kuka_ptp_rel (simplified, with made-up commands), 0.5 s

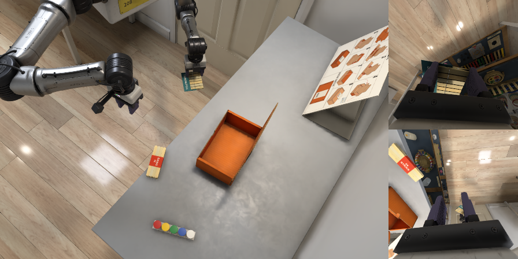R joints 87 65 -78 121 93 -97 -52, 435 -311 1015, 2 0 -100, -95 -30 -2, 34. L joints -11 12 -28 124 5 -106 0, 277 130 676, 3 -2 -100, 52 85 0, 59. Torso joints 286. Base. Camera 959 -543 1893, -32 34 -88, 65 76 6

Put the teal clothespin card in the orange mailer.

R: PTP_REL {A1 -1.78, A2 -6.88, A3 -1.73, A4 -15.80, A5 -4.33, A6 1.74, A7 9.39}
R: GRIP(52.2)
L: PTP_REL {A1 24.29, A2 11.44, A3 -20.02, A4 4.79, A5 23.81, A6 -7.80, A7 14.86}
L: GRIP(49.5)
SET_torso({t1 1.1})
